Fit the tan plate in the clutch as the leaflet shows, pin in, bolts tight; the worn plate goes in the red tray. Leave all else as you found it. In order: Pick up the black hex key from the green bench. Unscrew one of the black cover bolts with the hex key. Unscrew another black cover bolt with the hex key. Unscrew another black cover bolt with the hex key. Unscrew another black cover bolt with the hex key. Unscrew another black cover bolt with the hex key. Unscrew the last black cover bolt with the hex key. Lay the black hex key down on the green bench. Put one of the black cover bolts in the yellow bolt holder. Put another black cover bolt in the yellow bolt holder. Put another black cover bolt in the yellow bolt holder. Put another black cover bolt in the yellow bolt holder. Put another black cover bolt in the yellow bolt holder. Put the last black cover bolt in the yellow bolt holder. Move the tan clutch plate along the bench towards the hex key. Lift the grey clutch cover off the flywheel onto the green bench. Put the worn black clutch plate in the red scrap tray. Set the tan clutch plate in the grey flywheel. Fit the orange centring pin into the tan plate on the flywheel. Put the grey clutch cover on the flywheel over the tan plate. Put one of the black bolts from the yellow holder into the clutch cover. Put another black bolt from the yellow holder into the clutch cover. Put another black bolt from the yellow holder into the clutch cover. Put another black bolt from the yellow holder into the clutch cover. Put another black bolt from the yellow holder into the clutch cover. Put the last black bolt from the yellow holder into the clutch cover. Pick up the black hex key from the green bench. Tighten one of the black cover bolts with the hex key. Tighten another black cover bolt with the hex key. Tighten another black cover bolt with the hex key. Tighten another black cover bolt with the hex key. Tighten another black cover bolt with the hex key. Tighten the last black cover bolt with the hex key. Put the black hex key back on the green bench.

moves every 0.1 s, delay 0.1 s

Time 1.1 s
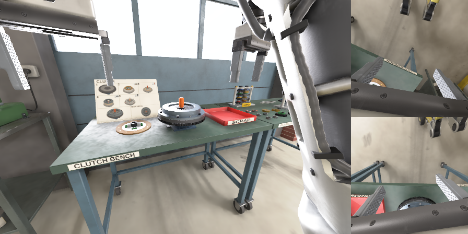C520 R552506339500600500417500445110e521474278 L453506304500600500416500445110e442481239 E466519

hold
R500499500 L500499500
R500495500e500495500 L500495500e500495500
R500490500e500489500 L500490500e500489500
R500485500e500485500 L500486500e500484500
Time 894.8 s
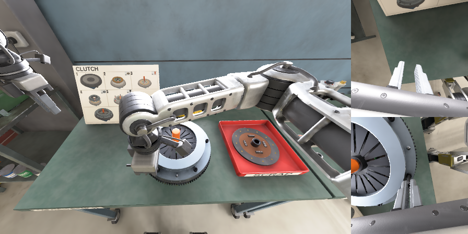C545 R484591286500600500495500400005e553535304 L395569324500600500594500465024e374532257 E500545

hold
R500500502500525500500
R501500503500549500500
R502500503501557500500
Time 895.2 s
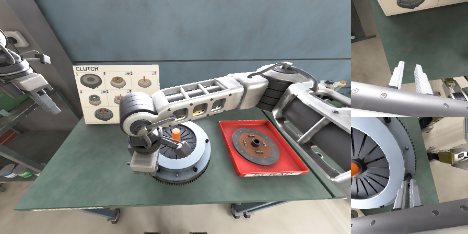C545 R484591286500600500470500405005e554535304 L395569324500600500594500465024e374532257 E500545

R502500503501557500500
R503500502500558500500
R503500501500558500500e505507500
R503500501500558500500
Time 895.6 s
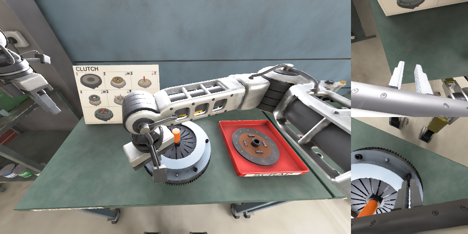C545 R485591287500600500412500452005e555536304 L395569324500600500594500465024e374532257 E500545

R503500500500555500500
R502500499500541500500
R501500499500527500500
R501500499500521500500
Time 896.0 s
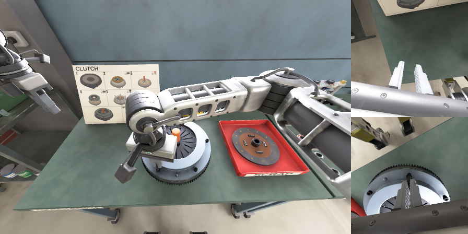C545 R486591287500600500403500526005e556538304 L395568324500600500594500465024e374532257 E500545

R501500499500519500500
R501500499500519500500
R501500499500522500500
R501500498500535500500
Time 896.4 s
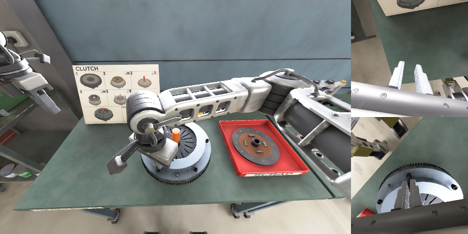C545 R487591287501600500416500554005e556538304 L395568324500600500594500465024e374532257 E500545

R501500497500549500500
R501500497500556501500
R500500496500558501500e502508499
R499500496500558500500e500510499
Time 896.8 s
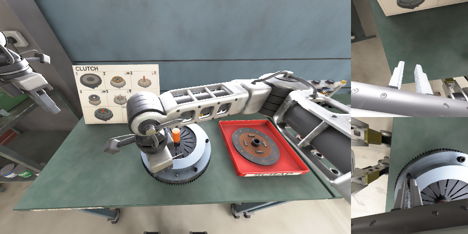C545 R488591285500600500478500598005e557541304 L395568324500600500594500465024e374532257 E500545

R498500497499558500500
R498500497499558500500
R497500497500558501500
R496500498501558500500
